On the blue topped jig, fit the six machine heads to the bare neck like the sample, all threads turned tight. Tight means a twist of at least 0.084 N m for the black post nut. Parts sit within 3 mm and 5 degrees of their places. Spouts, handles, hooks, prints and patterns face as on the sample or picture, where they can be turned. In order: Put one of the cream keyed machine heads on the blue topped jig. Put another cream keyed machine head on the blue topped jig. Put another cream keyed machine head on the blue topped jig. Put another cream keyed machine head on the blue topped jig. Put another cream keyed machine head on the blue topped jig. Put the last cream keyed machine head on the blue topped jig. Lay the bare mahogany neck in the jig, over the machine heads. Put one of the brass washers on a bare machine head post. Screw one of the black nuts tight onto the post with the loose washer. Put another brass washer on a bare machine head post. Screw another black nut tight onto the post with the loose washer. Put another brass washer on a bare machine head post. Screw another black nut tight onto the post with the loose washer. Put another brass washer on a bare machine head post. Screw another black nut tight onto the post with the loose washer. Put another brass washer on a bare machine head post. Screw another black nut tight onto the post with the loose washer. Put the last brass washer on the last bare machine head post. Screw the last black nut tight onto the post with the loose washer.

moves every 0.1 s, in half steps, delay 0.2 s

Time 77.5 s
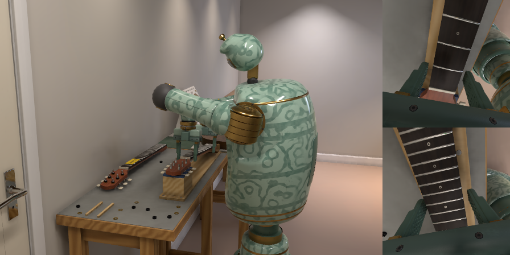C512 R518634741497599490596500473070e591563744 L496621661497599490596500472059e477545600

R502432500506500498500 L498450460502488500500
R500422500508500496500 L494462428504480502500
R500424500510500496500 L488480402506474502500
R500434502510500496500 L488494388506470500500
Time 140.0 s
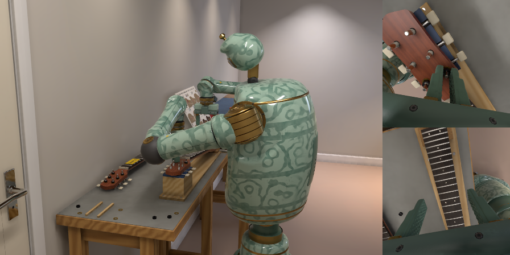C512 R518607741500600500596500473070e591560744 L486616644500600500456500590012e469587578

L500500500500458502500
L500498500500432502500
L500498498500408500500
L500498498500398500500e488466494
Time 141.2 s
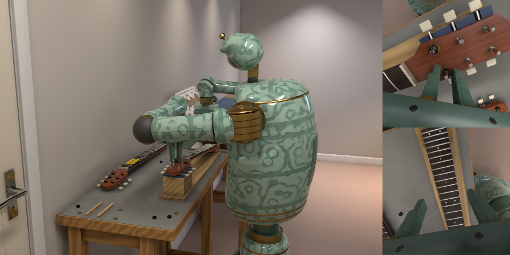C512 R518607741500600500596500473070e591560744 L486617644500600499425500434020e463568575

L502498500500398502500
L502498500502398500500
L500498500502396500500e500468500
L500498498500396500500
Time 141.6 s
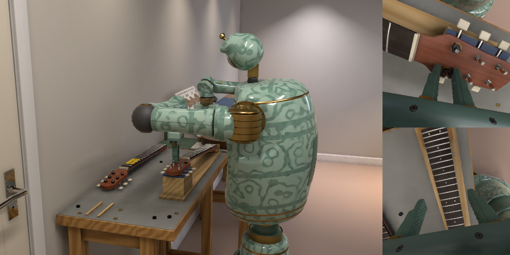C512 R518607741500600500596500473070e591560744 L485617644500600499494499400020e463559575

L502498500500396500500
L502498500500396500500
L502500500500400500500
L500498498500408500500
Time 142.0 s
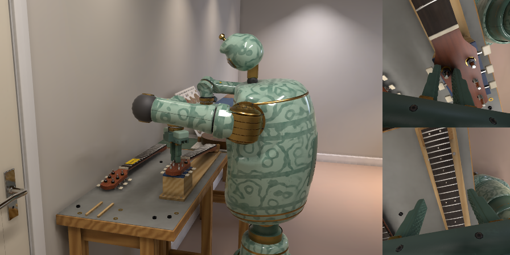C512 R518607741500600500596500473070e591560744 L485617643499600499568500426020e463551575

L500498498502420500480
L500498500502444500500
L500500500500470498500
L500500500500510498500
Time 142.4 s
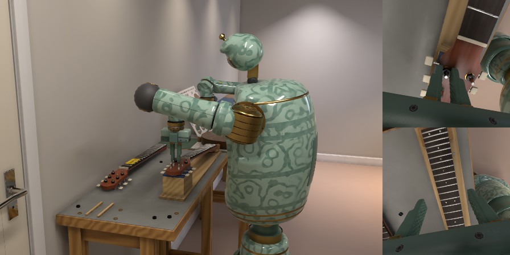C512 R518607741500600500596500473070e591560744 L485617643499600500599500483012e465542576

L500500500500550500500
L500500500500578500500
L500502500500596500500
L500502498500602500500
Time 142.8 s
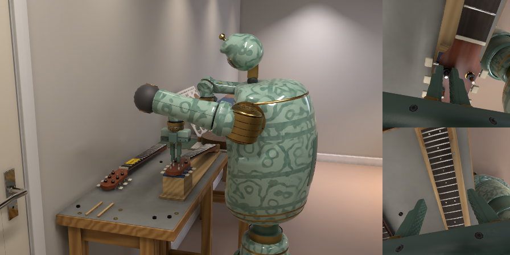C512 R518607741500600500596500473070e591560744 L485617643500600499594500466012e465543576

L500502498500602500500
L500502500500604500500
L500502500500604500500
L500502498500602500500e498546498
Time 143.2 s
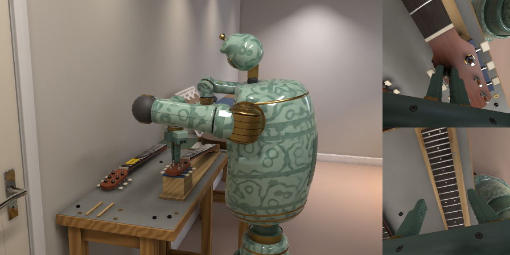C512 R518607742500600500596500473070e591560744 L485617643500600499543499410012e463552575

L502502498500602500500
L502502498500604500500
L502502500498604500500
L500504498498604500500
